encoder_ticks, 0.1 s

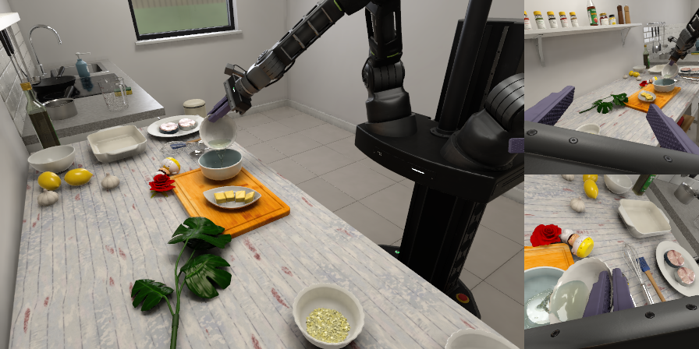R joints -56 41 -79 117 114 -9 56, 581 -426 1053, 53 -57 -63, -21 -81 55, 7. L joints -23 -37 -75 128 40 68 36, 360 346 1170, 72 -69 -7, -66 -64 -39, 110. Torso joints 595. Camera 935 505 1394, -43 -75 -50, -85 52 -5
1409,2516,1144,3384,3344,1946,2691,7,1783,1624,1197,3499,2501,2826,2458,110,595

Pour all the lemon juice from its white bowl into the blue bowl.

1404,2538,1173,3366,3346,1877,2672,0,1783,1623,1197,3499,2501,2827,2457,110,595
